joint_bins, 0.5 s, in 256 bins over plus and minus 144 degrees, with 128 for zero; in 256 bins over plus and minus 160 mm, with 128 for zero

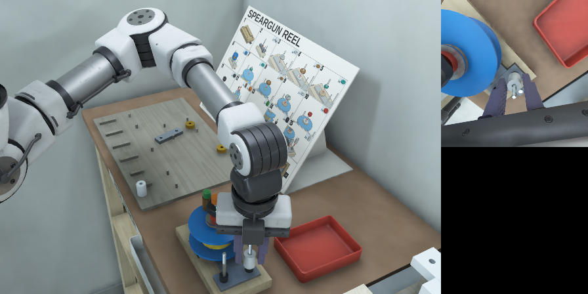R joints -18 104 90 121 78 85 29, 543 -277 923, 2 4 -100, 75 -66 -1, 26. Torso joints 615. Base. Camera 191 -638 1503, 51 64 -58, 78 -62 0

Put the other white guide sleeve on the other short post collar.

127 130 124 128 124 130 129 71 128 128 128 128
